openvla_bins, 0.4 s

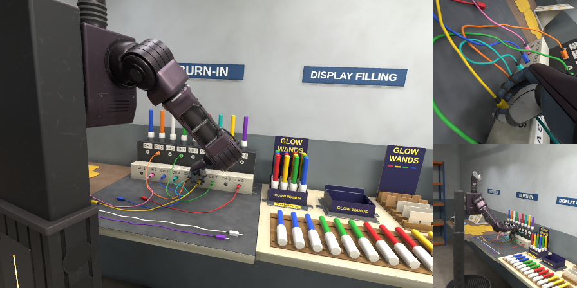R -80 168 1043, 0 90 43, -98 -9 19, 19, tips 13 23 105, 20 55 105, 5 55 105, -8 34 56, -18 34 48. Base. Camera 421, 5 -98 -20

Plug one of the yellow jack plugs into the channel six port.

128 128 128 128 128 128 26 128 133 128 128 124 128 128 125 128 128 128 127 128 127 130 128 128 128
